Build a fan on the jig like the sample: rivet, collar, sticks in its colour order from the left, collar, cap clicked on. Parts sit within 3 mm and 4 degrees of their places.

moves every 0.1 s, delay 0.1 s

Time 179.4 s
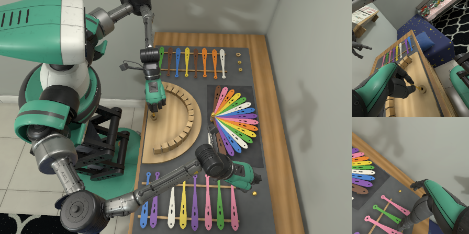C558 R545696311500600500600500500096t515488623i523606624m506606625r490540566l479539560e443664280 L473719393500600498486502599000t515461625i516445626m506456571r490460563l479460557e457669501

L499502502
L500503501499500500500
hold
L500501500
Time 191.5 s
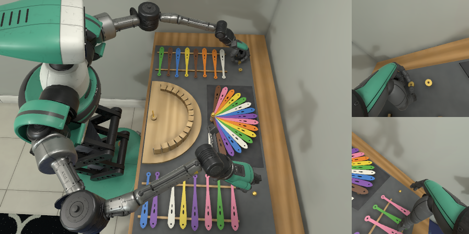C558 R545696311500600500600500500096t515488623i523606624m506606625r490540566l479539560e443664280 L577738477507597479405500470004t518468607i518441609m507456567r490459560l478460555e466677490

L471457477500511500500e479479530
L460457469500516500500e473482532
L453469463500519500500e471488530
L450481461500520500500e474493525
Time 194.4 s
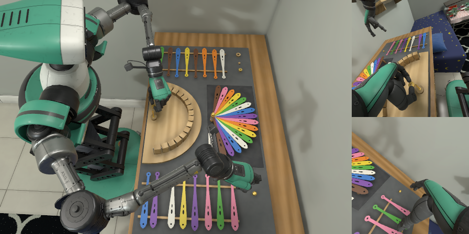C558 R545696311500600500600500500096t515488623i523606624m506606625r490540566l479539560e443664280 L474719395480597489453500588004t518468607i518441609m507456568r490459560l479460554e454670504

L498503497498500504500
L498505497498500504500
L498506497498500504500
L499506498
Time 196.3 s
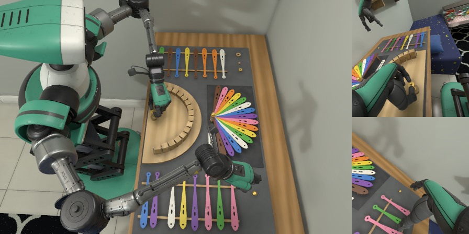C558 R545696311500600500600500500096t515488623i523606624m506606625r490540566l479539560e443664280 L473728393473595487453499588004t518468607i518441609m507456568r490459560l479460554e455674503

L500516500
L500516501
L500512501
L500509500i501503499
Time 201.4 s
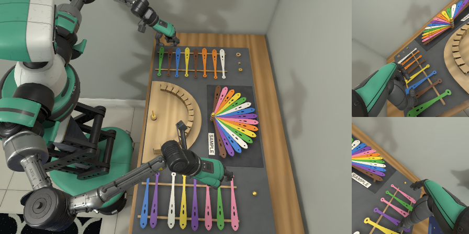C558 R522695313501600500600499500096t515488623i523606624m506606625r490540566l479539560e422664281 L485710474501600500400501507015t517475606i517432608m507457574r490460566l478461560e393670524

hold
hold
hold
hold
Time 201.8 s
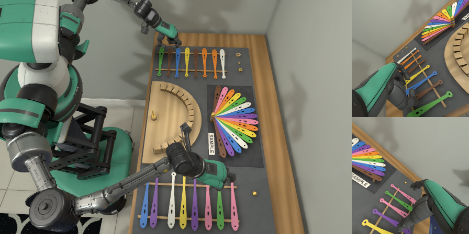C558 R525696313500600500600500500096t515488623i523606624m506606625r490540566l479539560e423664281 L488711474500600500400500507015t517475606i517432608m507457574r490460566l478461560e394670524

hold
hold
hold
hold
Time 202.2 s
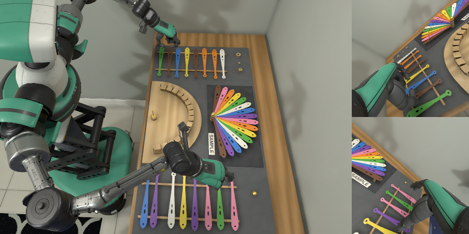C558 R525696313500600500600500500096t515488623i523606624m506606625r490540566l479539560e423664281 L488711474500600500400500507015t517475606i517432608m507457574r490460566l478461560e394670524

hold
Lt501501503i500496505m499500503
Lt501510512i500486514m499496520
Lt502522517i501472516m498474542
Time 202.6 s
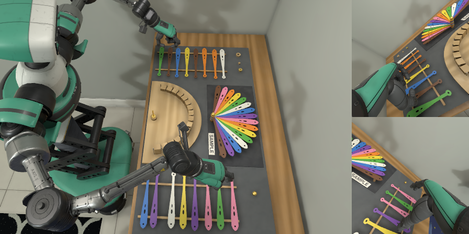C558 R525696313500600500600500500096t515488623i523606624m506606625r490540566l479539560e423664281 L488711474500600500400500507017t517476608i517429611m506457577r490460566l478461560e394670524

Lt500532513i503469510m500451544
Lt500527505i505482503m500444528
Lt497514499i506495500m502467508
Lt497506498i504498499m501482500
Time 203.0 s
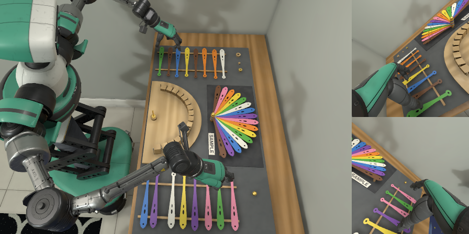C558 R525696313500600500600500500096t515488623i523606624m506606625r490540566l479539560e423664281 L488711474500600500400500507093t518509624i521398625m505404626r490460566l478461560e394670524

hold
hold
hold
R500500500t500503501i500494501m500497500 L500501500t500491502i500500499m500504500
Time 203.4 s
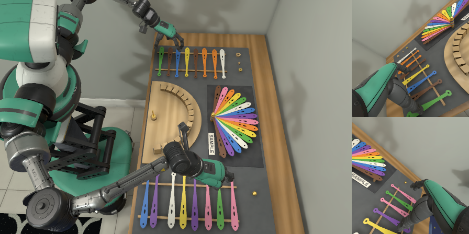C558 R525696313500600500600500500096t515488623i523606624m506606625r490540566l479539560e423664281 L488711474500600500400500507096t515512623i523399626m506394625r490460566l478461560e394670524

R501500500t500509501i500488501m500491500 L500502500t500485502i500506500m500509500
R504500500t500512501i500486501m500488500 L500504500t500484501i500508499m500512500
R507500500t500511500i501488500m500488500 L500506500t500488500m500512500
R509500500t500511500i501489500m500488500 L500508500t500490500i501507499m500512500
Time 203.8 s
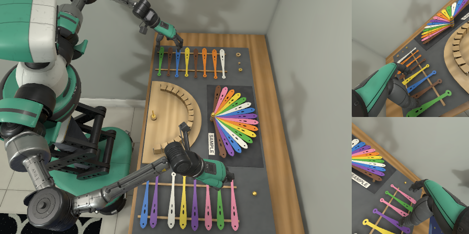C558 R526696313500600500600500500077t515500624i523590626m506594625r490540566l479539560e424664282 L488712474500600501400500507073t515495625i523408625m506406625r490460566l479461560e393670524

R510499499t500513500i500489500m500488500 L500508500t500488500i500511500m500512500
R511499499t500514500i500489500m500488500 L499508500t500487500i500513500m500512500
R511499500t500512500i500488500m500488500 L500508500t500489500i500512500m500512500
R510500499t500510500i500488500m500488500 L500508500t500491500i500512500m500512500
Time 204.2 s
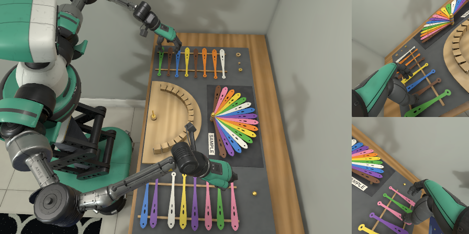C558 R531696313500600500600500500047t515515624i524576626m506579625r490540566l479539560e427664285 L488716474500600500400500507044t515481625i524422625m506422625r490460566l478461560e393670524

R510499499t500509500i500489500m500488500 L500508499t500491500i500512500m500512500
R511500499t500509500i500494500m500489500 L499508499t500501500i500502500m500502500
R511499500t500509500i500496500m500495500 L500508500t500496499i500502499m500502499r500500498l500500499
R511501499t500503500m500497500 L500508500t500498500i500503500m500503500r499500500l501500500
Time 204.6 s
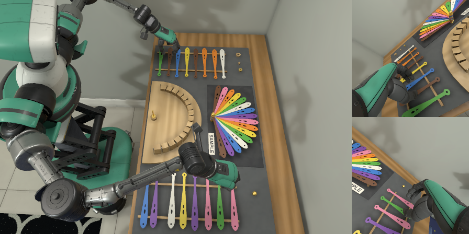C558 R535696312500600500600500500024t515526625i524565626m506566625r490540566l479539560e431664288 L488719473500600501400500507031t515476625i524430625m506430625r490460566l478461559e393671524

R511502499 L500508500t500496500
R511510499t500504499i499497499m500496499r500500499l500500499 L500508500t500497500i500504500m500504500r500500501
R510517500t500502500i500500499m500499500r500500499 L500508500t500497500i500501500m500501500
R510525499i500501500 L500508499t500495498i500502499m500502499r500499498l500500498
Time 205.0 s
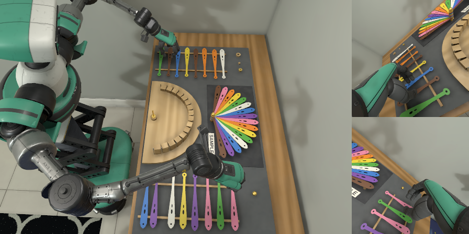C558 R539700312500600500600500500018t515530624i523563625m506563625r490540566l479539559e434665291 L488723474500600500400500507022t515472624i524434625m506435625r490460566l479461560e393671524

R511527499 L500508499t500499500i500501500m500501500r500499500l500501500
R511529499r500500501 L500508500t500497499i500502499m500502499r500500499l500500499
R510528499e507508507 L500508500i500501500r500500497l500499498
R510529500e507508508 L500508500t500501501i500500501m500500501r500500501l500500501
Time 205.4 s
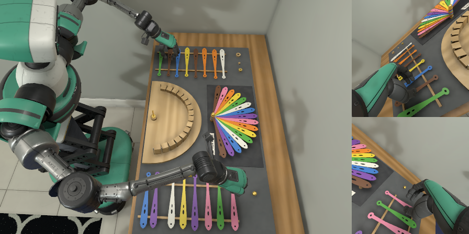C558 R544712312500600500600500500020t515529624i524565625m506564625r490540566l479539559e437669294 L488726473500600500400500507016t515468623i524436624m506436624r490460564l479461558e394671524

R510528499e508509509 L500508500t500499500i500499500m500500501r500500501l500500501
R511529500 L500508500t500498500i500501500m500501500r500500499l500500499
R511528499 L500508499t500502500i501500500m501500500r500500501l500500501
R509527500 L500508499i500500501
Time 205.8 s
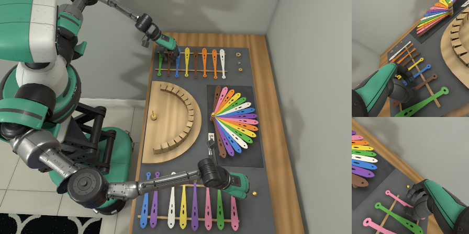C558 R548724311500600500600500500020t515529624i524565625m506564625r490540566l479539559e440674299 L488730473500600500400500507016t515468624i524436625m506437625r490460564l478461558e394672524

R507524500 L500507500m500499500
R505516499 L499504500
R502509500 L499502500
R501502500
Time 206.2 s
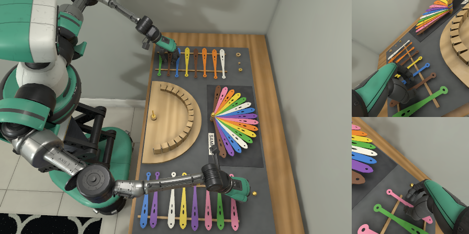C558 R551731311500600500600500499020t515529624i524565625m506564625r490540566l479539559e442677302 L488732473500600500400500507020t515471624i524436626m506436625r490460566l478461560e394672524

R500501500 L500500500
hold
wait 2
L500500500
L500501500
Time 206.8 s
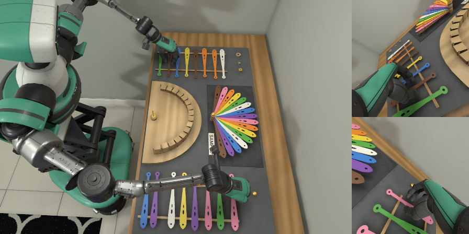C558 R551731311500600500600500499020t515529624i524565625m506564625r490540566l479539559e442677302 L488732473500600500400500507020t515471624i524436626m506436625r490460566l478461560e395672524

L500505500
L500509499
L500512499
L500512500
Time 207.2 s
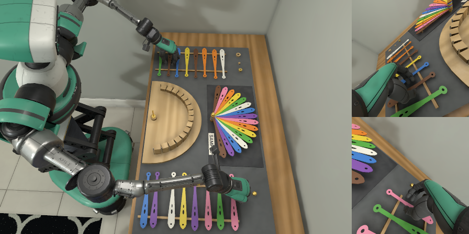C558 R551731311500600500600500499020t515529624i524565625m506564625r490540566l479539559e442677302 L488735473500600500400500507020t515471624i524436626m506436625r490460566l478461560e395673524

L500508501
L500505500t500498500i500504499m500502500
Lt500496500i500507499m500504500
Lm500504500
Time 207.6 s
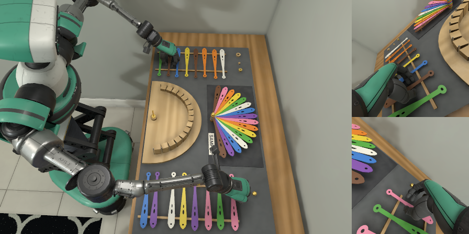C558 R551731311500600500600500499020t515529624i524565625m506564625r490540566l479539559e442677302 L488737473500600500400500507016t515470624i524439625m506438625r490460566l478461560e396673524

Lt500495500i500504500m500504500
Lt500495500i500504500m500504500
Lt500494500i500504500m500504500
Lt501493499i500504500m500504500
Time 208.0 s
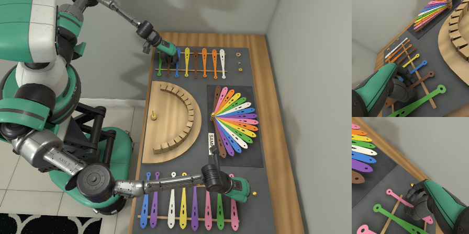C558 R551731311500600500600500499020t515529624i524565625m506564625r490540566l479539559e442677302 L488737473500600500400500507010t514469625i524445625m506443625r490460566l478461560e396673524

Lt501492499i500505500m500504500
Lt501495499i500501500m501500500
Lt501491498i499501499m500501499r500500499l501500498
Lr500500497l501500497
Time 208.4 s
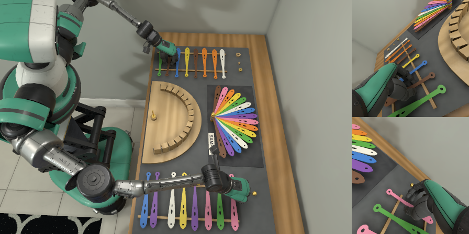C558 R551731311500600500600500499020t515529624i524565625m506564625r490540566l479539559e442677302 L488737473500600500400500507008t514469626i524446626m507444625r490460566l479461560e396673524

Lt501490497i499503499m499503499
Lr500500497l500500498
hold
hold
L500499501t501491498r500499498l500499499
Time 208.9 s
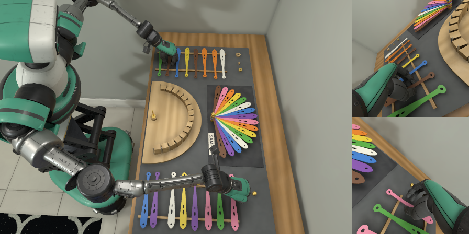C558 R551731311500600500600500499020t515529624i524565625m506564625r490540566l479539559e442677302 L488737473500600500400500507007t515468625i524446626m506444625r490460562l479461556e396673524

L500493500
L500479498
L498465492499501500500
L495456479500502500500
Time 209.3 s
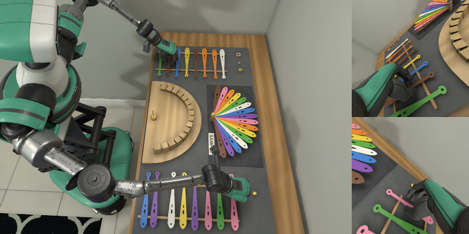C558 R551731311500600500600500499020t515529624i524565625m506564625r490540566l479539559e442677302 L488732472500600500400500507007t515467625i524446626m506444626r490459561l478460555e395672524

L493456465500503500500
L491466450500504500500
L490479441500505500500e537496491
L489491437500505500500
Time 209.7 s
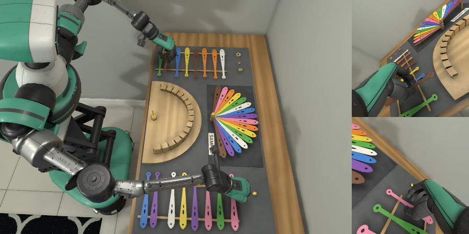C558 R551731311500600500600500499020t515529624i524565625m506564625r490540566l479539559e442677302 L485717457500600500401500512007t515467625i524446626m506444626r490459561l478460555e405671522

L489497437500505500500
L488500437500505501500
L489500438500505501500
L489500441499505500500e547497467
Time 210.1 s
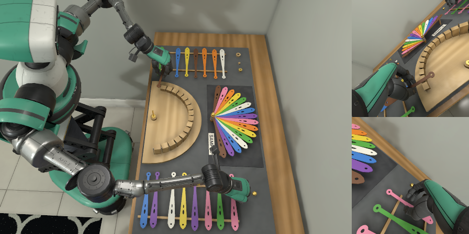C558 R551731311500600500600500499020t515529624i524565625m506564625r490540566l479539559e442677302 L481715431500600501402500519007t515467625i524446626m506444626r490459561l478460555e425671513

L490500446499505500500t500493498m500504498e541496467
L492499459
L495499474500502500500
L498500488
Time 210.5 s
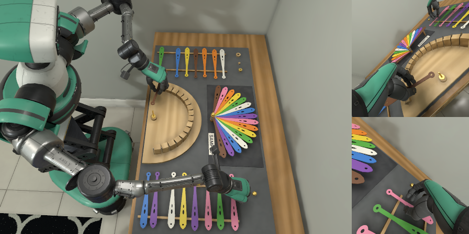C558 R551731311500600500600500499020t515529624i524565625m506564625r490540566l479539559e442677302 L477715411500600500403500524007t514467625i524446626m506444625r490459561l478460555e438670501

L499500496
hold
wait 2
L500501500
L500502500500499500500
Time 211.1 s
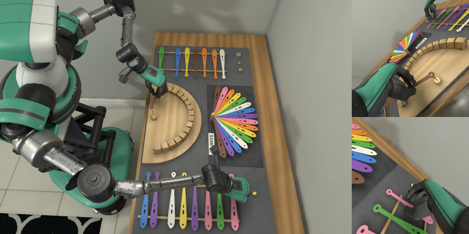C558 R551731311500600500600500499020t515529624i524565625m506564625r490540566l479539559e442677302 L477715409500600500403500525007t514467625i524446626m506444625r490459561l478460555e439670501

L500506500499498500500
L500509500499498500500
L500511500
L500511500
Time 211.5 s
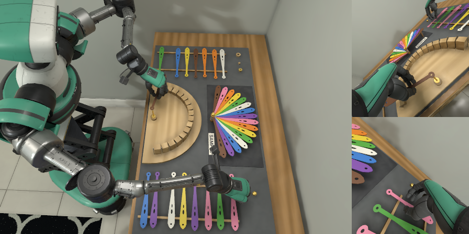C558 R551731311500600500600500499020t515529624i524565625m506564625r490540566l479539559e442677302 L477718409500600499403500523007t514467625i524446626m506444625r490459561l478460555e439671500

L500509500
L500506500
hold
hold
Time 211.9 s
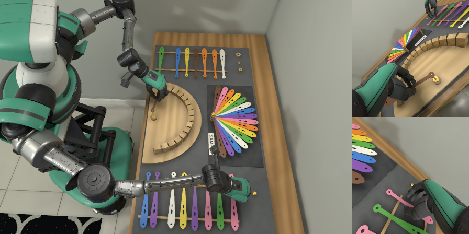C558 R551731311500600500600500499020t515529624i524565625m506564625r490540566l479539559e442677302 L477722409500600499403500523007t514467625i524446626m506444625r490459561l478460555e439673500

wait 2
R500500500 L500501500
R500501499 L500504500501499500500
R501503498 L499509500
R501506498 L499513500
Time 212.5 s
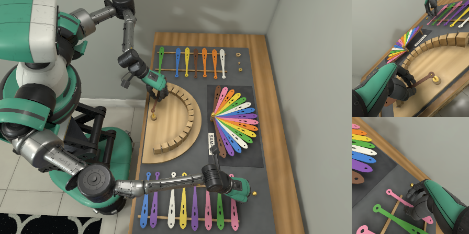C558 R551731311500600500600500499020t515529624i524565625m506564625r490540566l479539559e443678302 L477723409500600500402500522007t514467625i524446626m506444625r490459561l478460555e440674500

R501509499 L500515500
R500511499 L500515500
R500509500 L500514500e500503500
R500505500t500503500i500497500m500497500 L499512500t500494499m500502499
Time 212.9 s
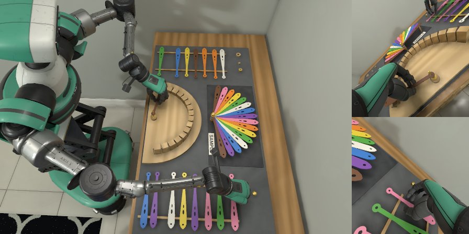C558 R551735310500600500600500499020t515529624i524565625m506564625r490540566l479539559e443680303 L477729409500600500402500522007t514467625i524446626m506444625r490459561l478460555e440676500

R500502500t500505500i500495500m500495500 L500507500t500498500i500501500m500501500
Rt500506500i500494500m500495500 L500504500t500501500i500499500m500499500
Rt500505500i500493500m500495500 Lt500501500i500498500m500499500
Rt500505500i500492499m500495500 Lt500502500i500498500m500498500
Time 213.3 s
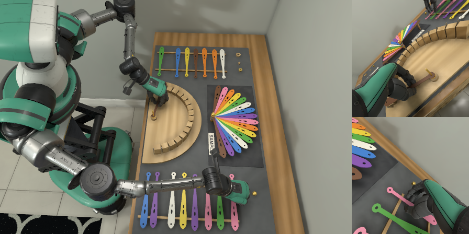C558 R552736310501600500600499499012t515534625i524562626m506559626r490540566l479539559e443680304 L477732409500600500402500522009t514469625i524445626m506443626r490459561l478460555e440677500

Rt500501500i500491499m500499500 Lt500502500i500497500m500497500
R498502500500499501500t500502499i499494499m500498499 L500497500t500505500i500493500m500494500r500500501l500500501
R498501500t500507498i499496498m500497498r500500498 L501490502t501503499i500492500m500494500r500500502l500500502
R498497501r500500497l500501498 L504482505t501500499l500501503
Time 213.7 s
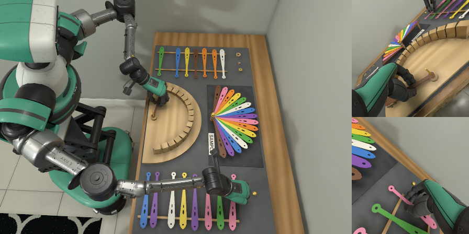C558 R552736310501600500600499500009t515534625i524558627m506557626r490540566l479539559e443680303 L477731409500600500402500522018t514472625i524440626m506438626r490459561l478460556e440676500

R496485504500497501500 L513478515500499500500r500500502
R493470509500493500500m500496499r500500497l500500497 L523479526500498500500r500500502
R485459519500484500500e490483483 L533486537500497500500l501500501
R478455530500476500500e488483481 L539494544500497500500r500500502
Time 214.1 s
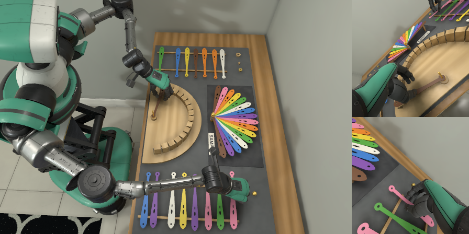C558 R550728313500600500600500507007t515535625i524557625m506557626r490540563l478540556e441676299 L484723417500600500402500520020t515471624i524435626m506436626r490459564l478461558e434673505

R472462537501470500500i499497500r500501498l500501499e488488483 L542499547500497499500
R469473541501467501500 L542500548500497499500r500501501
R468485542501465501500 L542499547500497500500r500501501
R468495543501464501500 L542500547500496500500
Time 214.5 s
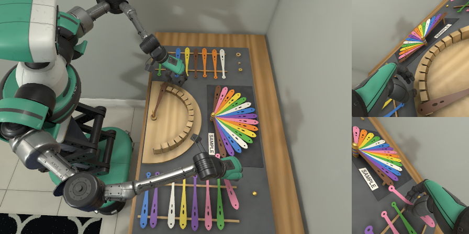C558 R538714328501600500588500547007t515535625i524557626m506557626r490541561l478540555e436673294 L501723436500600500401500516020t515471624i524435626m506436626r490459565l479461559e428673511

R468500543501464501500 L543500547500496499500e496497503
R468500543501465501500 L543500548500497499500
R468500543500465501500 L542502547500497499500
R468500543500465501500 L540507545500497500500
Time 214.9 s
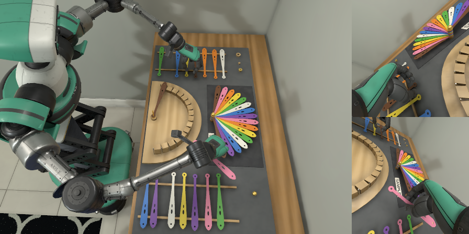C558 R526714345501600500556500583007t515535625i524557626m506557626r490541560l478540555e437676294 L518723455500600500401500511020t515471624i524435626m506436626r490460566l479461559e427672511

R468500544501465501500e510503513 L535516540500497500500
R468500543501465501500e512502516 L529523531501497499500
R468500543501465501500e514502519 L517521519501498499500
R468500543501465501500e515503523 L508513508
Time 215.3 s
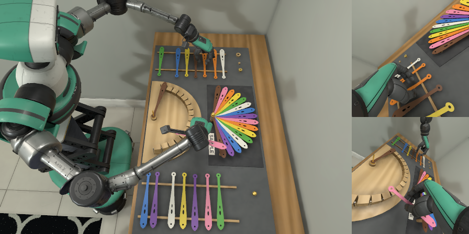C558 R513714363501600500510500599007t515535625i524557626m506557626r490541560l478540555e441677300 L532730470500600500400500507020t515471624i524435626m506436626r490460566l479461559e431675508

R468499542500465501500e516502526 L502505502
R469499543500465500500e516501530
R469500543500465501500e515501533
R469499542501466501500e515500535
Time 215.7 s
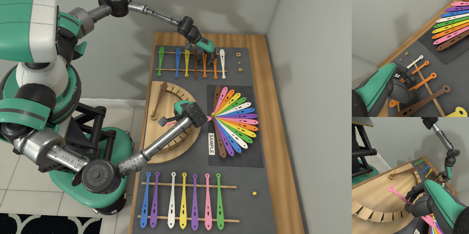C558 R500714380501600500461501592007t515535625i524557626m506557626r490541560l478540555e448677312 L533732472500600500400500507020t515471624i524435626m506436626r490460566l479461559e431675508

R468499542500466501500
R469500541500466500500
R470500540500467500500
R473500536500471501500
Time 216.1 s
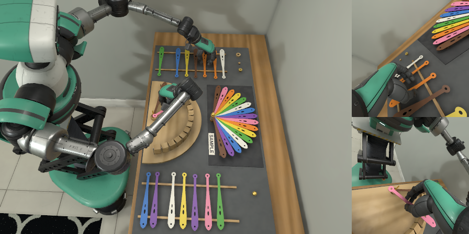C558 R487714397501600500423500563007t515535625i524557626m506557626r490541560l478540555e452678328 L533732471500600500400500507020t515471624i524435626m506436626r490460566l479461559e431675508

R480499527500478501500
R488499517500486500500
R494500508500494500500
R497500503500498500500t502507498i500498499
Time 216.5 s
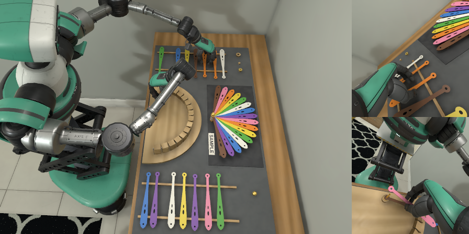C558 R480714407500600500408500539007t515535625i524557626m506557626r490541560l478540555e454677337 L533732472500600500400500507020t515471624i524435626m506436626r490460566l479461559e431675508

hold
hold
hold
R501500500500499500500
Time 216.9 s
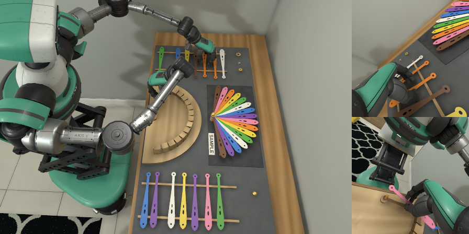C558 R479714408500600500408500539007t516535625i524558626m506557626r490541560l478540555e454677338 L533732471500600500400500507020t515471624i524435626m506436626r490460566l479461559e431675508

R501500500500498500500
R502502502500496500500
R502505503500495500500e501497508
R502510503500495500500
